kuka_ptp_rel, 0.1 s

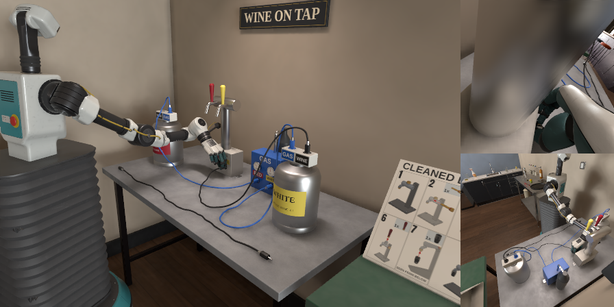R joints 56 9 34 -39 -90 112, 594 -461 794, 12 -18 -98, -42 -90 11, 8, tips 15 38 123, 25 62 126, 5 60 126, -11 42 56, -22 42 51. Torso joints 281. Base. Camera -691 -1252 1363, 82 47 -32, 50 -87 1

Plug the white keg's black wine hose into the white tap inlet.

PTP_REL {A1 0.03, A2 0.00, A3 -0.06, A4 0.00, A5 0.03, A6 0.02}
GRIP(19.5)
SET_thumb({thumb_x -0.8, thumb_y -12.3, thumb_z 2.1})
SET_index({index_x 1.3, index_y 8.0, index_z 1.0})
SET_middle({middle_x 0.0, middle_y 7.0, middle_z 1.0})
